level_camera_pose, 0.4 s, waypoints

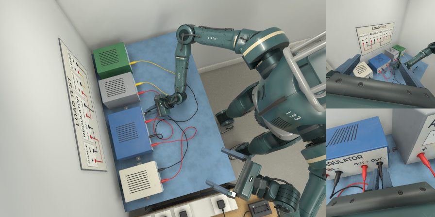R -139 1234 337, -79 59 -19, -26 -3 97, 11. L 136 795 30, -85 30 43, 49 18 85, 110. Base. Camera 1291, -5 96 28, 100 5 0
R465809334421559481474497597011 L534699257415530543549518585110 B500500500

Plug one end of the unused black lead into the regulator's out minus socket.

R463808334424562481473497596000
